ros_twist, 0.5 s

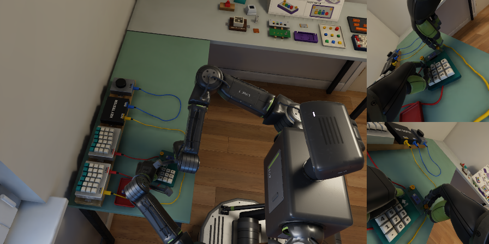R 414 -146 47, -1 -4 -100, 25 -97 4, 6, tips 9 38 123, 24 59 125, 6 60 124, -10 42 56, -21 41 51. L 508 -66 12, -1 -10 -99, 6 99 -11, 0, tips 33 -78 94, 29 -110 121, 6 -40 64, -10 -38 59, -22 -38 55. Base. Camera 379 390 1140, 3 -55 -84, -99 -12 4

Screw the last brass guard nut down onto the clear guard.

right_twist: {linear: {x: 0.000, y: 0.000, z: 0.000}, angular: {x: 0.00, y: 0.00, z: 0.00}}
right_gripper: {position: 0.017}
right_thumb: {thumb_x: -0.004, thumb_y: -0.022, thumb_z: 0.002}
right_index: {index_x: 0.001, index_y: 0.015, index_z: 0.002}
right_middle: {middle_x: 0.000, middle_y: 0.010, middle_z: 0.002}
right_ring: {ring_x: 0.001, ring_y: -0.001, ring_z: 0.003}
right_little: {little_x: -0.001, little_y: -0.002, little_z: 0.002}
left_twist: {linear: {x: 0.000, y: 0.000, z: 0.000}, angular: {x: 0.00, y: 0.00, z: 0.00}}
left_gripper: {position: 0.000}
left_thumb: {thumb_x: 0.000, thumb_y: 0.000, thumb_z: 0.000}
left_index: {index_x: 0.000, index_y: 0.000, index_z: 0.000}
left_middle: {middle_x: 0.000, middle_y: 0.000, middle_z: 0.000}
left_ring: {ring_x: 0.000, ring_y: 0.000, ring_z: 0.000}
left_little: {little_x: 0.000, little_y: 0.000, little_z: 0.000}
cmd_vel: {linear: {x: 0.000, y: 0.000}, angular: {z: 0.000}}
